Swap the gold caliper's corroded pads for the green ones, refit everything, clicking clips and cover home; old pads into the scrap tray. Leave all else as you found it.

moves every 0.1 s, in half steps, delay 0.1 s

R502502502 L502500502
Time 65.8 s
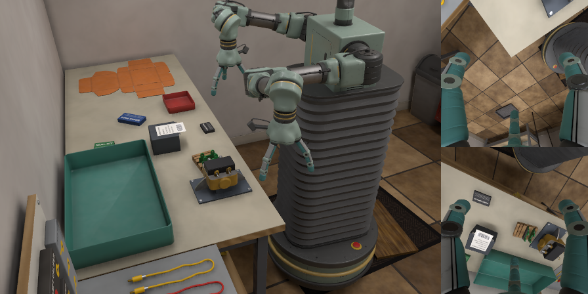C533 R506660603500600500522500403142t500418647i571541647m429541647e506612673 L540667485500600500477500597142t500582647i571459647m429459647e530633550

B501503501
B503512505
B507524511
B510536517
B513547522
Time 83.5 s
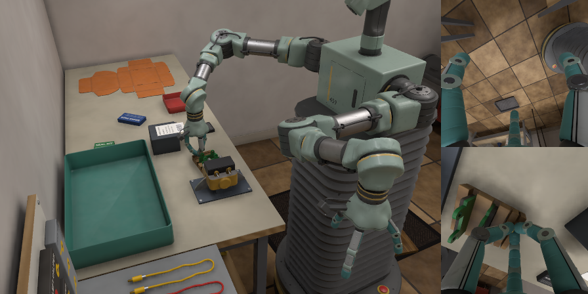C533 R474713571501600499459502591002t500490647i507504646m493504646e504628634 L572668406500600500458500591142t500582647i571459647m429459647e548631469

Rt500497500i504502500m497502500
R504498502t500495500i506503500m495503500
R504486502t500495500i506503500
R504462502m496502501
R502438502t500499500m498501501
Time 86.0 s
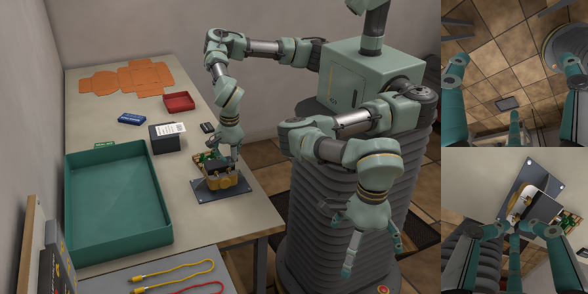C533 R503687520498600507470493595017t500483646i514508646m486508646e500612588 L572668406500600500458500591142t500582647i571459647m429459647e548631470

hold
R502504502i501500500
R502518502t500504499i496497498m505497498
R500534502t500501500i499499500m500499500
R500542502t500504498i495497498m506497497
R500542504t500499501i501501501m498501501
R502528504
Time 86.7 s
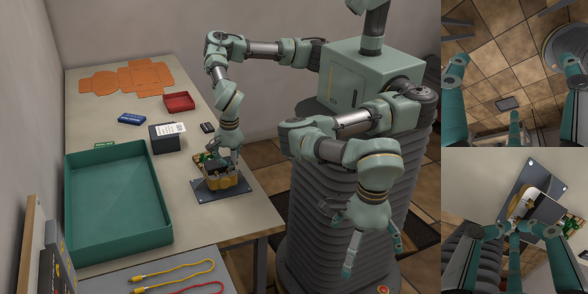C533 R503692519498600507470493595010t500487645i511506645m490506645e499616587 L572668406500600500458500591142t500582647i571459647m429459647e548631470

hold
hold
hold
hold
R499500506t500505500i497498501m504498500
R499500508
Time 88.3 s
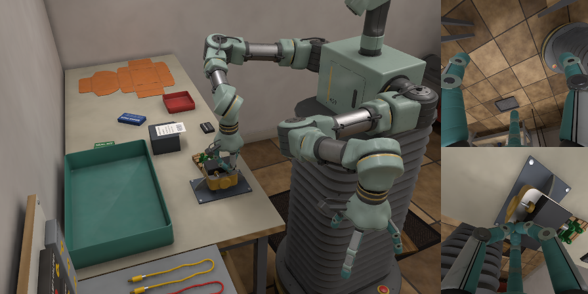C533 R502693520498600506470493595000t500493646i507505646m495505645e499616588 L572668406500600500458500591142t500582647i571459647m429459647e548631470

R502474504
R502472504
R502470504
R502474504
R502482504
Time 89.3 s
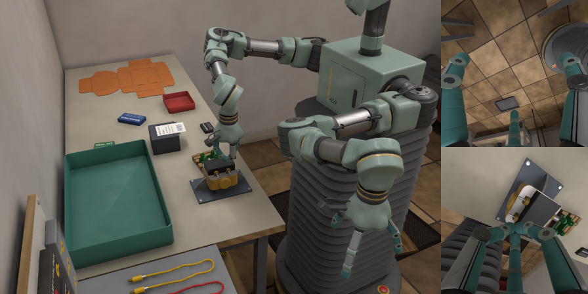C533 R502686520498600507470493595000t500492646i507505646m494505645e500612589 L572668406500600500458500591142t500582647i571459647m429459647e548631470

R486502551496496500500
R472502583494492499500i486488489
R463500606494490499500
R457502622492490499500t501514491m508489493
R457502628492490499500
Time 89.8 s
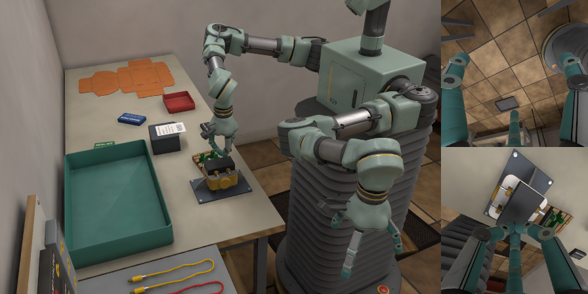C533 R497686535498600503465497594000t500492646i507504646m494504645e499612606 L572668406500600500458500591142t500582647i571459647m429459647e548631470

R454502630492490501500
R454502630492488501500
R454502630492488501500i487488490
R457508628492490499500
R460528616492490499500m507489494
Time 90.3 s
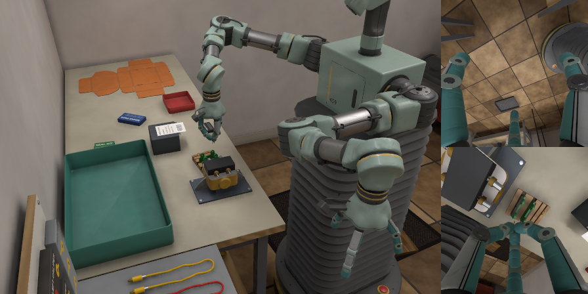C533 R487687560498600496458502591000t500492646i507504646m494504645e505615633 L572668406500600500458500591142t500582647i571459647m429459647e548631469

R466552601494492499500
R475576574496494500500
R484586546498496500500
R493582523
R499570512
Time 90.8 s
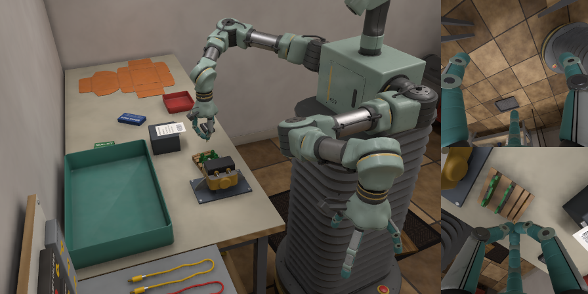C533 R482700574499600493454506589000t500492646i507504645m494504645e509623645 L572668406500600500458500591142t500582647i571459647m429459647e548631469

R501556506
R503542504t501516491i488488490m506489495
R502526504
hold
hold
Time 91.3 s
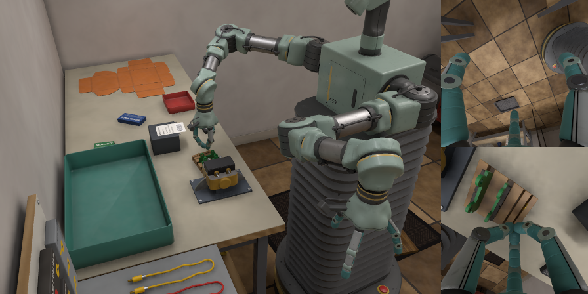C533 R482708575499600493454506589000t500491646i507504645m494504645e509627644 L572668406500600500458500591142t500582647i571459647m429459647e548631469

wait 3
Rt501516491i488487490m505489495
hold
hold
R502502502504496498500
R500502502510494499500
R500504500t501517490m504489495
hold
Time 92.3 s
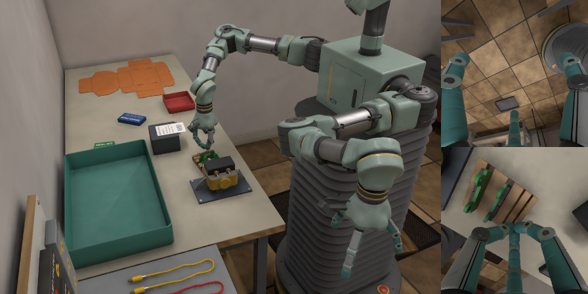C533 R482709574500600497452502588000t500491646i507503645m494503645e508626642 L572668406500600500458500591142t500582647i571459647m429459647e548631469

R502504502
R502506504
R502512504500500498500
R502514504
R502512502
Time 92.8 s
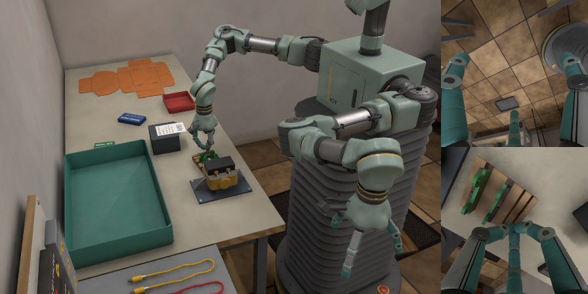C533 R482710574500600498452502588000t500491646i507503645m494503645e507627641 L572668406500600500458500591142t500582647i571459647m429459647e548631469

hold
hold
hold
R502508504t501517490i489487490m503490495
R502514504
R502518504
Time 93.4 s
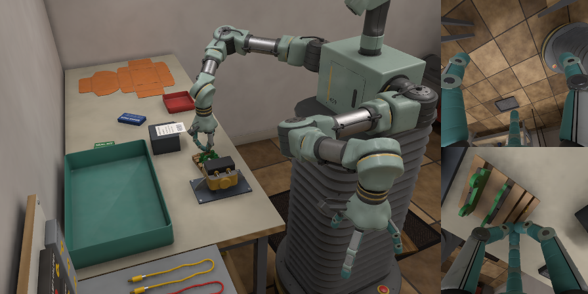C533 R482711574500600498452502588000t500491646i507503645m494503645e507628640 L572668406500600500458500591142t500582647i571459647m429459647e548631469

R502518502
Rt501517490
Rt501517490m503490496
Rt501517490
Rt501517490
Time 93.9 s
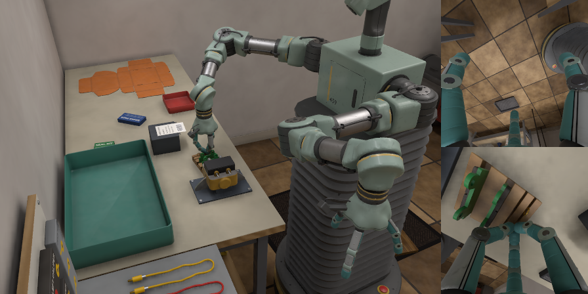C533 R482713574500600498452502588000t500492646i507503645m493503645e507629640 L572668406500600500458500591142t500582647i571459647m429459647e548631469

Rt501517490
Rt501517490
R502504504t501509495i494493495m502495498
R502502504t500499500i499500500m501500500
R502500504t500498500i501500500m499501500
Rt500497500i502501500m497501500
Rt500497500i503501500m496501500
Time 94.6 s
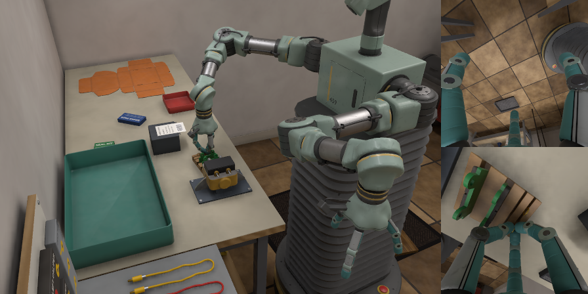C533 R482713574500600498452502588003t500490646i508505646m493505645e507629640 L572668406500600500458500591142t500582647i571459647m429459647e548631469

Rt500495500i505502500m494502500
R502490504t500494500i505502500m494503501
R502474504t500494500m496502501
R502460504t500498500i502502501
R502454502
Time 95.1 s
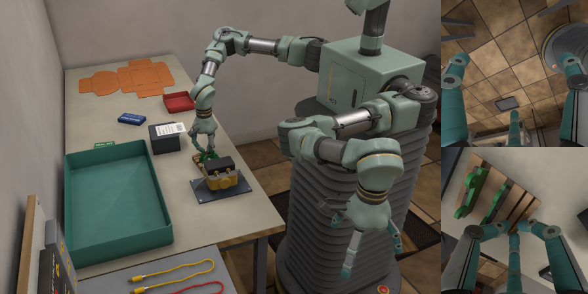C533 R482711574500600498452502588016t500482646i514507646m486508646e507627641 L572668406500600500458500591142t500582647i571459647m429459647e548631469

R502456502
R502466502
R502476504
R502488504
hold
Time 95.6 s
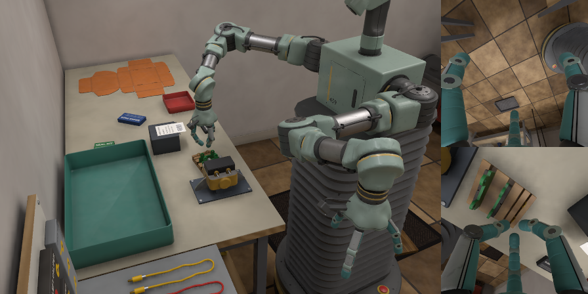C533 R482704574500600498452502588017t500483646i514508647m486508646e508624642 L572668406500600500458500591142t500582647i571459647m429459647e548631469

hold
hold
R502476498500506500500t500496501i504502500m495503501
R503450488500516500500t500487501i512507500m488507501
R508422465500542500500t500479500i518510500m481511500
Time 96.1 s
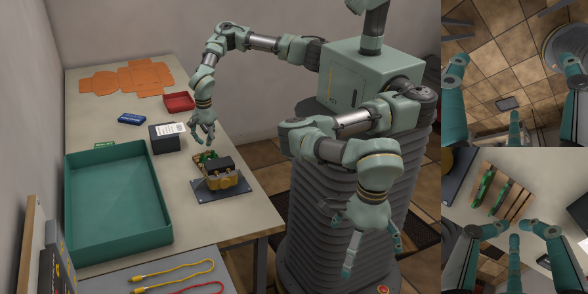C533 R482700574500600498454502589026t500478647i518510647m482510647e508622642 L572668406500600500458500591142t500582647i571459647m429459647e548631469

R513412441500570500500t500479500i519511500m481511500e473454426
R517428411502598498500i514508500
R519452391502618498500
R522480380500630498500
R523494376500636498500
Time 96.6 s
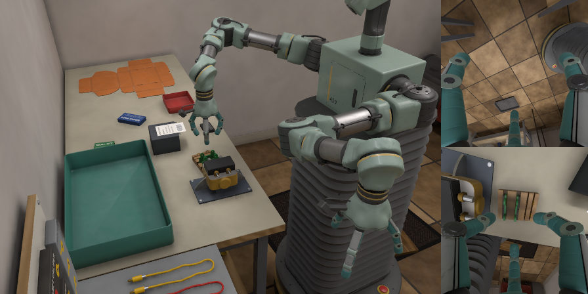C533 R484687556500600499517501599069t500457647i537521647m464521647e503616628 L572668406500600500458500591142t500582647i571459647m429459647e548631469

R523500378500634498500
R522500384500628498500
R520500398500612500500
R518500414500596500500
R514500435500574502500
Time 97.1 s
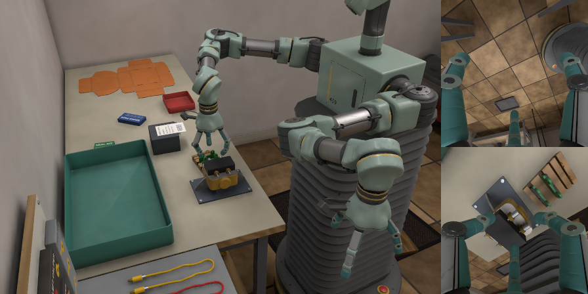C533 R488687533500600500585500552070t500457647i537522647m463521647e498620606 L572668406500600500458500591142t500582647i571459647m429459647e548631470

R509500457500554500500
R507500477
R503500492498514500500
hold
hold
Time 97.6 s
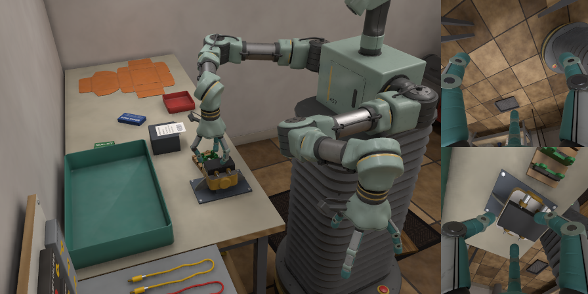C533 R489687527500600500595500531070t500457647i537522647m463521647e498621600 L572668406500600500458500591142t500582647i571459647m429459647e548631470

hold
R502516504
R502530504
R501542506
R501544506
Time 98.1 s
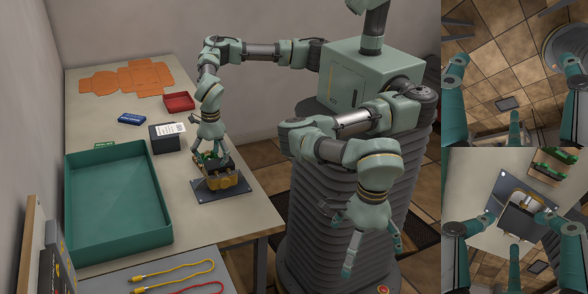C533 R489691527500600499595500531070t500457647i537522647m463521647e497623600 L572668406500600500458500591142t500582647i571459647m429459647e548631470

R503538504502500500500
R503530504
R504518502
hold
R502504504
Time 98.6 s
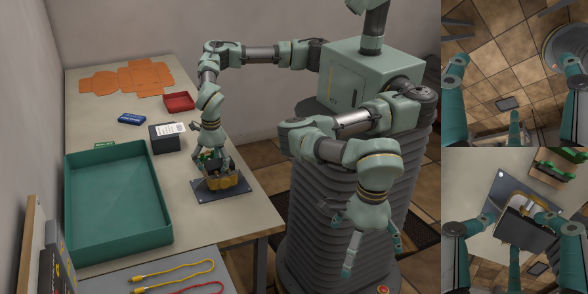C533 R489696527500600501595500531070t500457647i537522647m463521647e497627600 L572668406500600500458500591142t500582647i571459647m429459647e548631470

hold
hold
Rt500506500i496497500m505498500
hold
Rt500506500i495497500m505497500
Rt500505500i495498500m500499500
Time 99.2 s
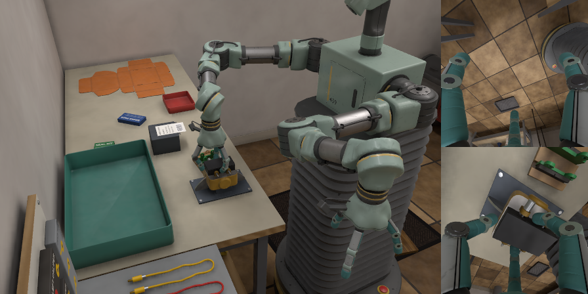C533 R489697527500600500595500531061t500463647i534519647m466520647e497627600 L572668406500600500458500591142t500582647i571459647m429459647e548631470

Ri495498500
Rt500508497i490495497m510494497
Rt500515494i481489492m521488492
Rt500518493i477487490m525486490
Rt500516494i479488491m524487491
Rt500516494i478488491
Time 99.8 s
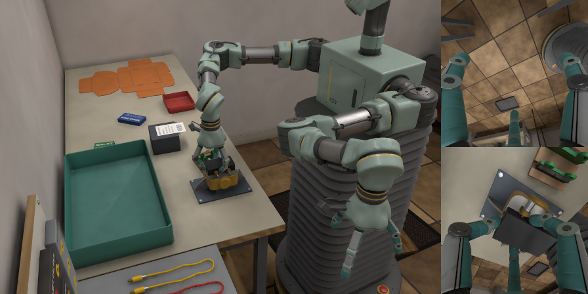C533 R489697527500600500595500530053t500468646i530517646m468517646e497627600 L572668406500600500458500591142t500582647i571459647m429459647e548631470

R504494504
R504486504
R504476504t500516495m523488492
R502470502i479489492
R503468504
R502464504
R502462504t500514495i480490492m522489492
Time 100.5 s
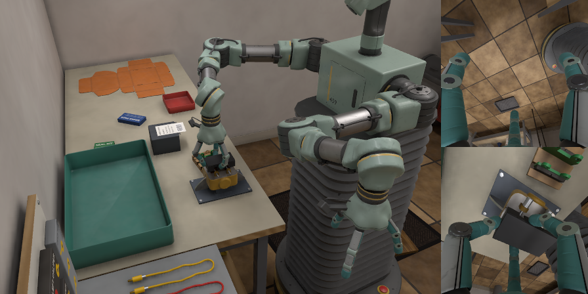C533 R489691527500600500595500530053t500468646i530517646m468518646e497623600 L572668406500600500458500591142t500582647i571459647m429459647e548631470

R502464502
R502472502i481491493m521490493
hold
hold
R502498504
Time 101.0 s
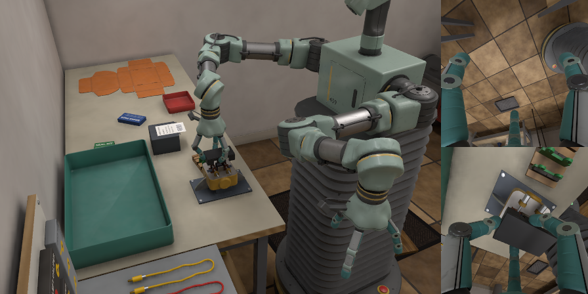C533 R489686527500600500595500531053t500468646i531517646m468518646e498620600 L572668406500600500458500591142t500582647i571459647m429459647e548631470

hold
Ri480490492m522489492
R504500500498496500500
R512500487498474500500
R520500468500446500500
R533500443500410500500
R541500426500386500500
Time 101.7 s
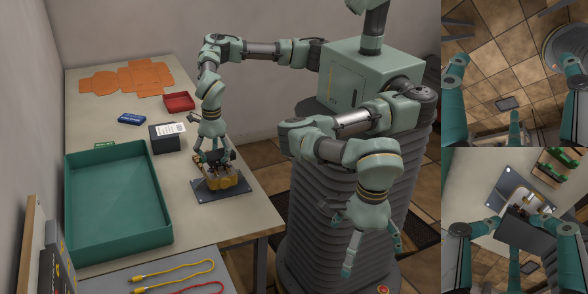C533 R491686523500600500585500552053t500468646i531517646m468518646e498619596 L572668406500600500458500591142t500582647i571459647m429459647e548631470

R546500415500368500500
R549502411498362500500
R547504413498362500500
R546512417498368500500
R539530430498390500500i479491492
